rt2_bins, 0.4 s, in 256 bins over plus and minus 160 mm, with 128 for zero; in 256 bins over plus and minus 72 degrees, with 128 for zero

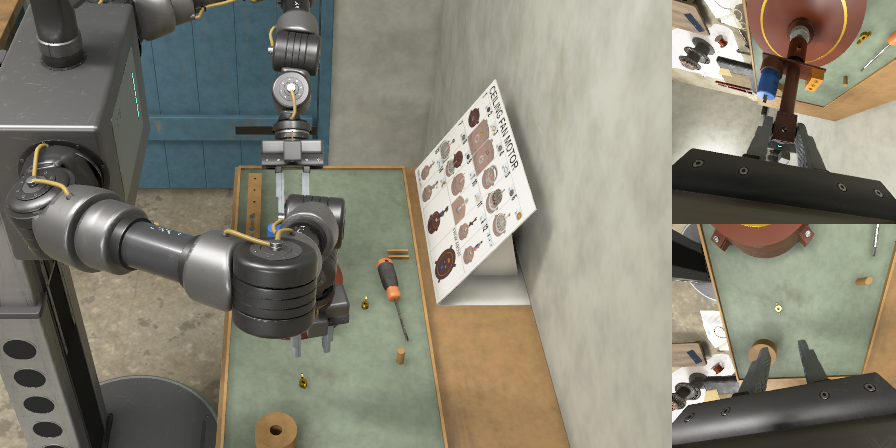R 436 -254 169, 0 0 -100, 98 19 0, 39. L 405 -12 262, 2 -76 -65, 100 2 0, 31. Base. Camera 405 -1148 1294, 5 73 -69, 100 -4 4

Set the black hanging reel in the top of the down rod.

0 128 128 128 128 128 128 177 128 128 128 128 128 128 153 128 128 128
